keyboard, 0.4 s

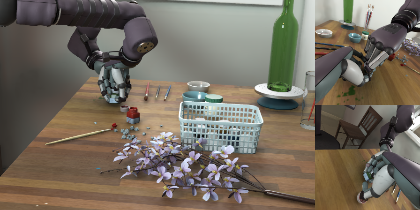R -114 449 1474, -6 99 9, -50 -11 86, 17, tips 15 17 121, 16 64 119, 7 35 80, -9 32 70, -22 31 62. L -121 454 1497, 1 64 -77, -100 0 -2, 3, tips 10 -36 137, 18 -70 140, 7 -38 66, -9 -36 58, -23 -36 52. Camera 473, 1 30 95, 100 -4 0

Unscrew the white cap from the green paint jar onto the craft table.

R> s3 z14 index 0 4 2 L> x3 thumb 1 -1 -1 index -1 -1 1
